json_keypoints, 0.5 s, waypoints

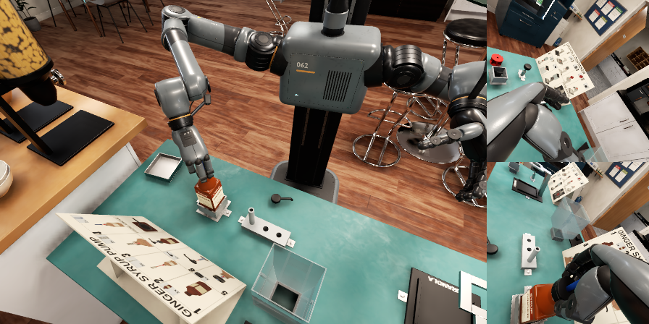R 510 -261 971, -1 -2 -100, 73 68 -2, 35, tips 16 21 123, 26 72 124, 6 72 124, -14 43 56. L 479 275 1128, 75 -62 -26, -54 -78 32, 96, tips 17 13 122, 29 -106 124, 6 -107 125, -18 -107 121. Base. Camera 886 31 1523, -60 -26 -76, -33 94 -6
{"right": {"points": [510.7, -258.6, 1090.7, 489.8, -279.6, 971.2, 529.8, -242.4, 970.2], "thumb": [16.5, 20.6, 123.3], "index": [25.8, 71.9, 124.3], "middle": [5.6, 71.6, 124.3], "ring": [-13.6, 43.0, 56.4]}, "left": {"points": [389.8, 349.0, 1158.8, 448.2, 229.8, 1146.6, 510.3, 320.5, 1109.5], "thumb": [16.8, 12.6, 122.0], "index": [29.1, -105.9, 123.5], "middle": [5.6, -106.9, 124.6], "ring": [-18.0, -107.0, 121.0]}, "base": [0.0, 0.0, 0.000]}

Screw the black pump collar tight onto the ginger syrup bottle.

{"right": {"points": [510.6, -259.1, 1088.7, 489.8, -257.7, 968.8, 529.8, -264.3, 968.7], "thumb": [18.0, 33.7, 121.2], "index": [25.9, 67.2, 123.6], "middle": [5.6, 64.6, 122.4], "ring": [-13.4, 42.2, 56.4]}, "left": {"points": [390.8, 348.3, 1158.8, 449.2, 229.2, 1146.5, 511.2, 319.9, 1109.4]}, "base": [1.1, 0.0, 0.000]}
